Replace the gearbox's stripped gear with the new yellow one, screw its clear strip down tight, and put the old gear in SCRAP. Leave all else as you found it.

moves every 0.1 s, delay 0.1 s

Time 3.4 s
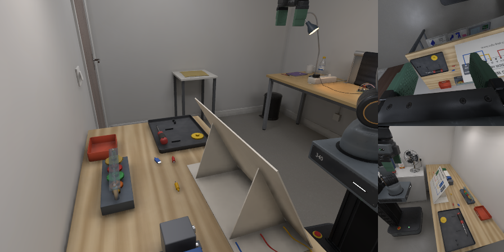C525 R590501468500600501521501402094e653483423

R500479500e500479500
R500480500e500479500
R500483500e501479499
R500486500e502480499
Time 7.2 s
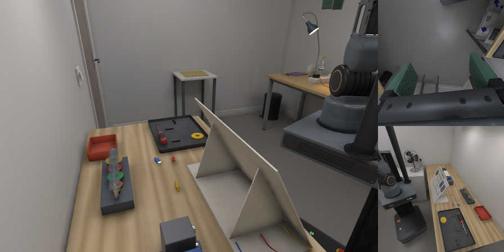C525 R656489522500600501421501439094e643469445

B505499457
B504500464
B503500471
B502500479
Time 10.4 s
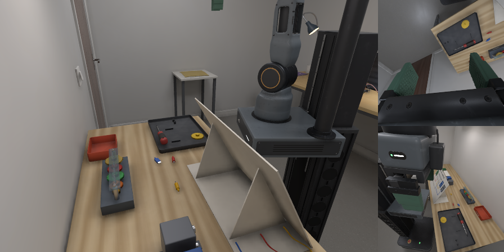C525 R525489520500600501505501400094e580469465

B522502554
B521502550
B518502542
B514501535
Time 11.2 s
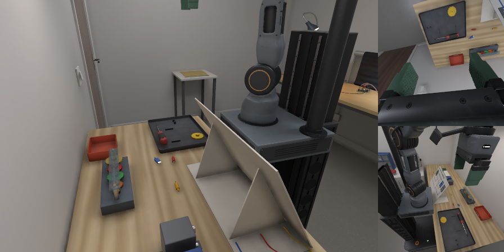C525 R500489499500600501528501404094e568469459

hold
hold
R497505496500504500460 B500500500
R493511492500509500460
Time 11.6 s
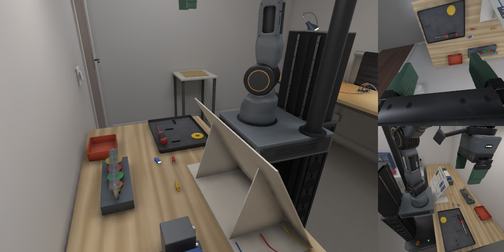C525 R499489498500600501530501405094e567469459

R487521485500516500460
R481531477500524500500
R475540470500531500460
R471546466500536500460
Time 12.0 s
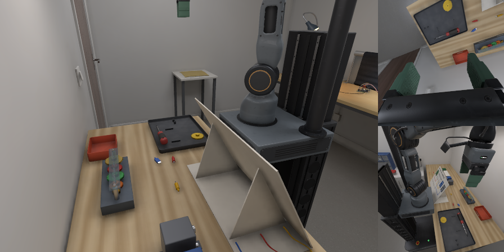C525 R494498491500600501506501400083e568469459

R470549465500538500463
R470549465500539500500
R470549465500539501500
R470549464500538501500
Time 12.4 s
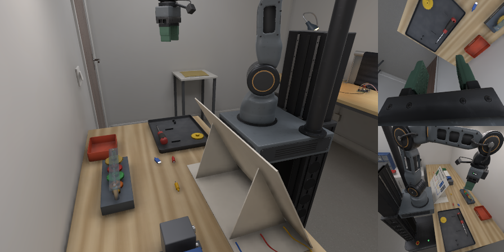C525 R481519476501600501451501413047e563470460

R470549464500538501500
R470549465500538501500
R469549465499538501500
R469549465499539501500
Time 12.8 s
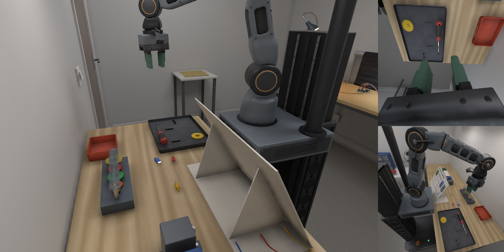C525 R468540461501600501411501454037e549472459

R469550464500539501500
R469550464500539501500
R469549465500539501500
R469550464500539501500
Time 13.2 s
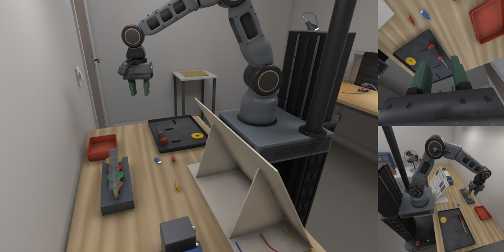C525 R454562445501600501401500511037e531479454

R470549464500538501500
R470549465500538501500
R473544470500534501500
R477537475500528501500
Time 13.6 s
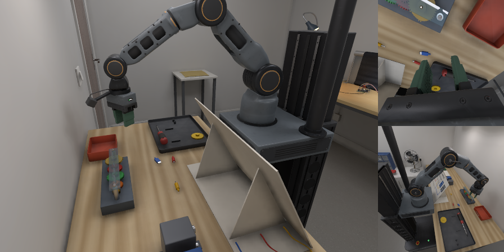C525 R439586428501600501428500569037e510498444

R484525482499520501500
R490515489499512501500
R495506495500506501500
hold
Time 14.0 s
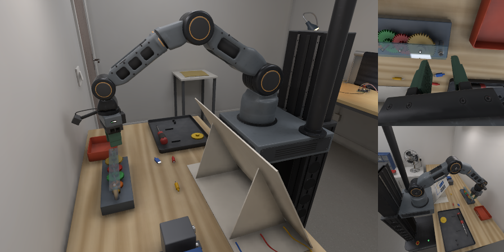C525 R434595421500600500448500585037e505505441

hold
hold
R497506501500500500480
R496512500
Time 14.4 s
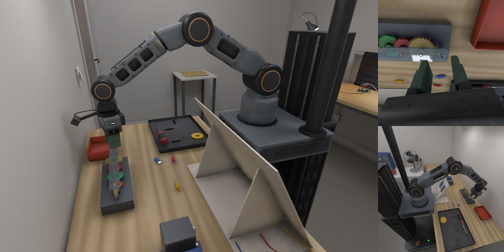C525 R433596421500600500449500586037e505506440

R497514500
R498512500
R500507500
R500502500
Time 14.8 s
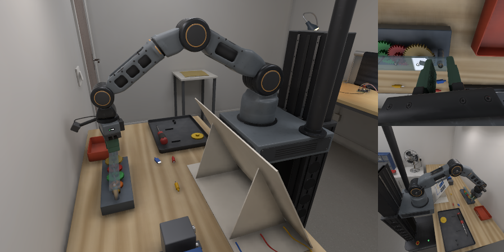C525 R432601421500600500449500586018e502509440

R500500500
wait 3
R500500500499499500484
R500500500499494500500
R500500500500475500500
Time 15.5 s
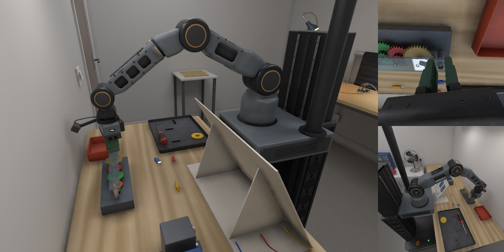C525 R432601421500600500448500586017e502510440

R500500500500454500500
R500500500500443500500
R500500501500441500500
R500500501500442500500
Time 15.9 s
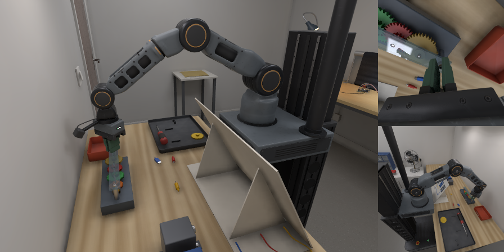C525 R432601421500600500409500542008e502510440

R500500501499442500500
R500500501499443500500
R500500501500443500500
R500500501500442500500
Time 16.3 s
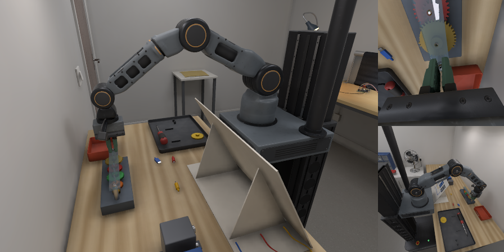C525 R432601421500600500415500447008e502509440

R500500501500442500500
R500500501500442500500
R500500501500442500500
R500500501500442500500
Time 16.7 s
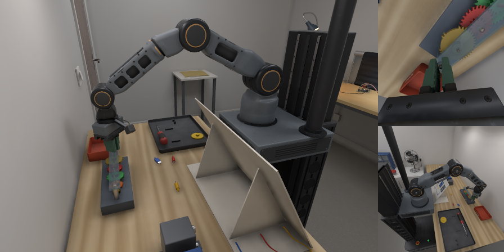C525 R432601421500600500487500401008e502510440

R500500501500442500500
R500500501500442500500
R500500501500442500500
R500500501500443500500
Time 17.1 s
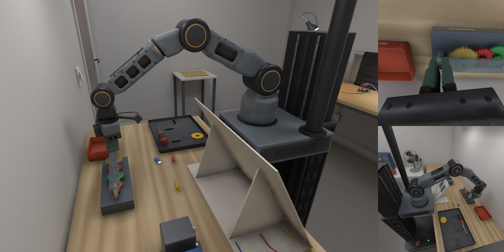C525 R432601421500600500569500427008e502510440

R500500501500441500500
R500500501500441500500
R500500501500442500500
R500500501500443500500
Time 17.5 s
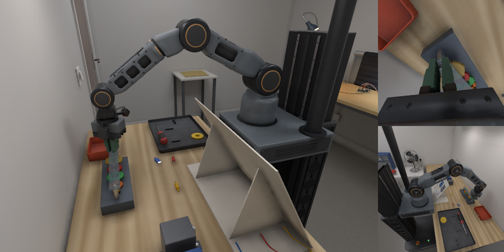C525 R432601421500600500600500497008e502510440

R500500501500442500500
R500500501499442500500
R500500501499442500500
R500500501500443500500
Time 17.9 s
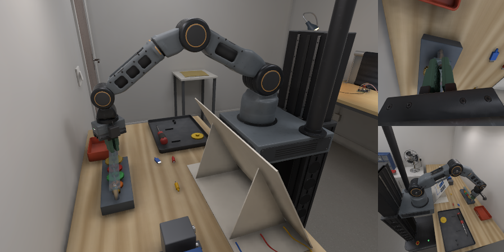C525 R432601421500600500566500575008e502509440

R500500501500446500500
R500500501500466500500
hold
hold
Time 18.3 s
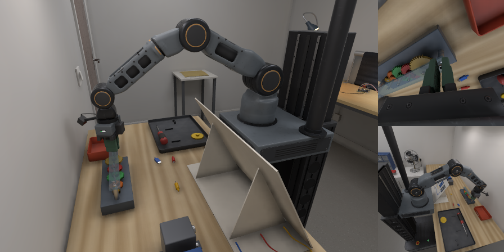C525 R432601421500600500499500600008e502509440

R500500501500500500500
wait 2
R500500501500501500510
R500500501500506500508
R500500501500526500500
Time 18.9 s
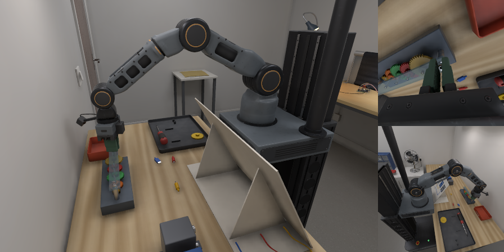C525 R432601421500600500499500600008e502509440

R500500501501547500500
R500500500501557500500
R500500499500558500500
R500500500500558500500
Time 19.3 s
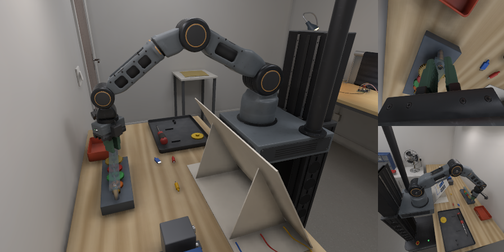C525 R432601421500600500572500569016e502509440

R500500500501558500500
R500500500501557500500
R500500500500557500500
R500500500500558500500
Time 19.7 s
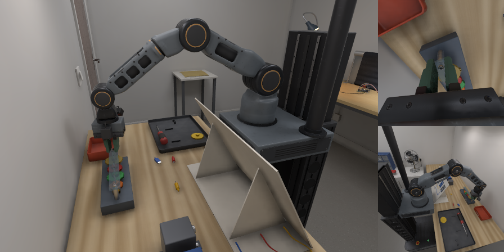C525 R432601421500600500599500489016e502509440

R500500500500558500500
R500500500501558500500
R500500500501557500500
R500500500500557500500
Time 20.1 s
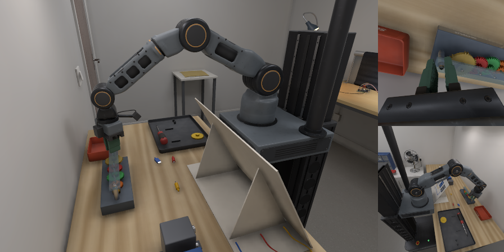C525 R432601421500600500554500416016e502510440

R500500500500559500500
R500500500500558500500
R500500500500557500500
R500500500500557500500
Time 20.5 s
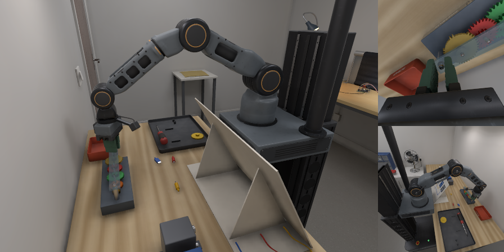C525 R432601421500600500470500405016e502510440

R500500500501559500500
R500500500501558500500
R500500500500558500500
R500500500500558500500
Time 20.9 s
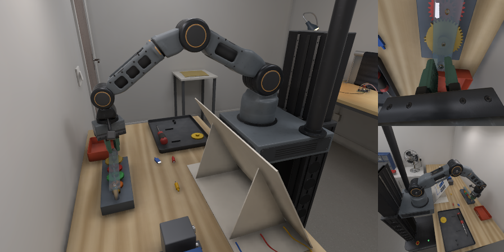C525 R432601421500600500407500464016e502510440

R500500500500558500500
R500500500500558500500
R500500501501557500500
R500500501501557500500
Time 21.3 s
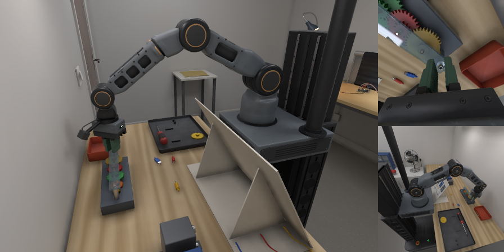C525 R432601421500600500408500539016e502510440

R500500499500554500500
R500500499500533500500
R500500500500511500500
R500500500500502500500
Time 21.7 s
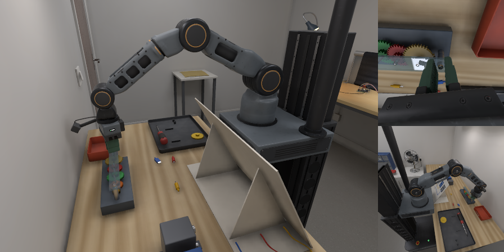C525 R432601421500600500448500586016e502510440

hold
hold
R500500500500499500491
R500500500500495500500
R500500500500475500500
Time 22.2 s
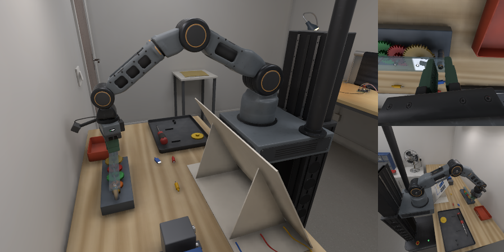C525 R432601421500600500448500585016e502510440

R500500500500453500500
R500500501500444500500
R500500501500442500500
R500500501500442500497
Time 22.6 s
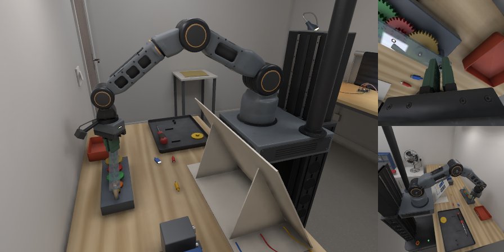C525 R432601421500600500405500532008e502510440

R500500500499442500500
R500500500499442500500
R500500500500443500500
R500500501500443500500
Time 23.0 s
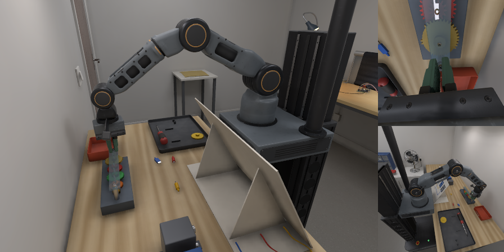C525 R432601421500600500415500447008e502509440

R500500501500442500500
R500500501500443500500
R500499501500442500500
R500499501500442500500
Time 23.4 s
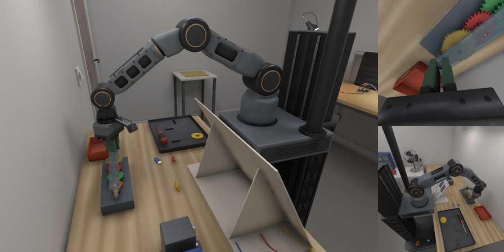C525 R432601421500600500498500400008e502509440

R500499501500442500500
R500499501500442500500
R500499501500442500500
R500499501500442500500
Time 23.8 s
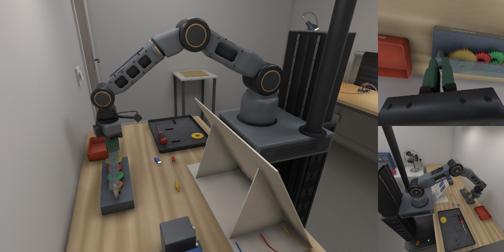C525 R432601421500600500569500427008e502509440

R500499501500442500500
R500499501500442500500
R500499501500443500500
R500499501500443500500
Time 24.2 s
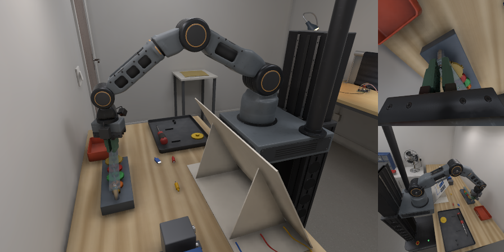C525 R432601421500600500600500507008e502509440

R500499501500442500500
R500499501500442500500
R500499501500442500500
R500499501500442500500
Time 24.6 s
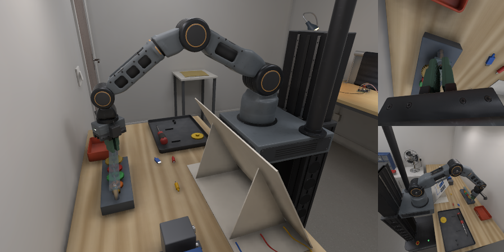C525 R432601421500600500548500588008e502509440

R500499501500446500500
R500499501500466500500
hold
hold
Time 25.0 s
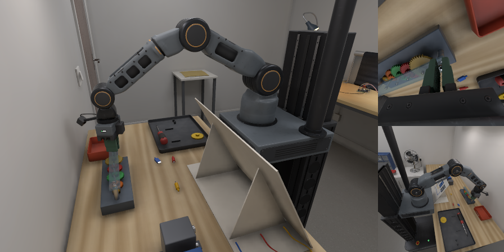C525 R432601421500600500498500600008e502509440

hold
R500499501500501500508
R500499501500505500500
R500499501500526500500
R500499501500548500500
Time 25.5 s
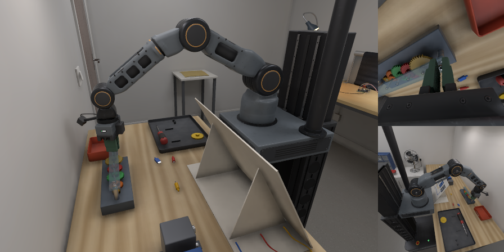C525 R432601421500600500506500600011e502509440

R500500500500557500500
R499500500501558500500
R500500500501557500500
R500500500500558500500
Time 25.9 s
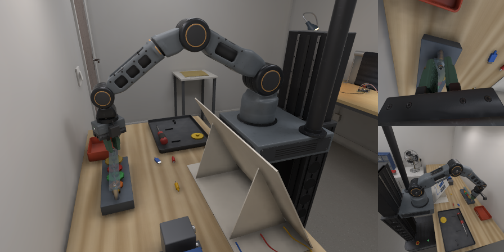C525 R432601421500600500585500552016e502509440

R500500500500559500500
R500500500500558500500
R500500499500558500500
R500500500501558500500
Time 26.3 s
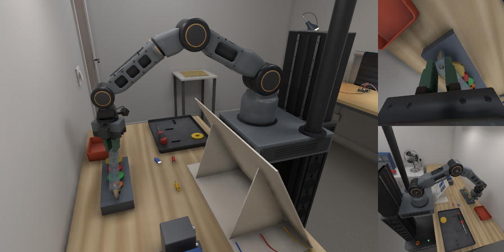C525 R432601421500600500597500478016e502509440

R500500500501558500500
R500500500500557500500
R500500500500557500500
R500500500500559500500
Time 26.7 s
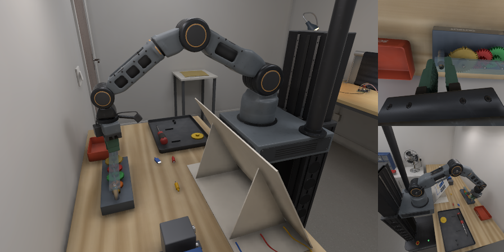C525 R432601421500600500544500410016e502509440

R500500500500558500500
R500499500500558500500
R500499500500557500500
R500500500500557500500
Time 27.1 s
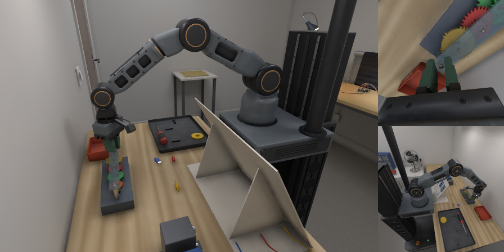C525 R432601421500600500459500409016e502509440

R500500500501558500500
R500500500501559500500
R500500500500557500500
R500500500500558500500
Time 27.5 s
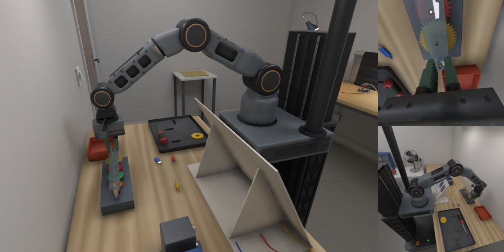C525 R432601421500600500403500474016e502509440

R500500501500558500500
R500500500500558500500
R500500500501558500500
R500500500501553500500
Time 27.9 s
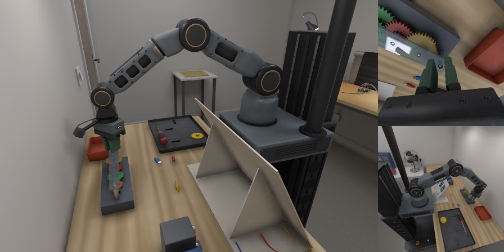C525 R432601421500600500419500559016e502509440

R500500500500533500500
R500500500500511500500
R500500500500502500500
hold
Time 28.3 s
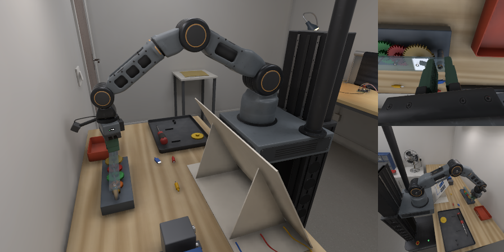C525 R432601421500600500449500586016e502510440

R500500500500500500491
R500500500500499500500
R500500500500495500500
R500500500500475500500
R500500501500453500497
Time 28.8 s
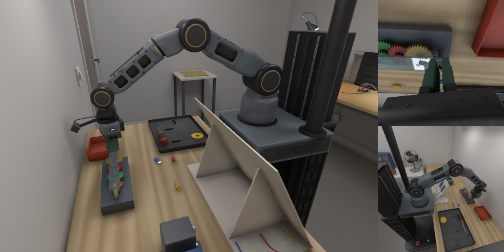C525 R432601421500600500446500584009e502510440

R500500501499444500500
R500500501499442500500
R500500501500442500500
R500500501500442500500
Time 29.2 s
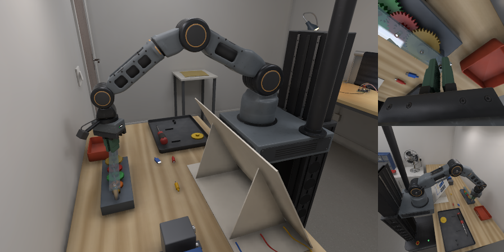C525 R432601421500600500402500521008e502509440

R500500501500441500500
R500500501499442500500
R500500501499443500500
R500500501500442500500
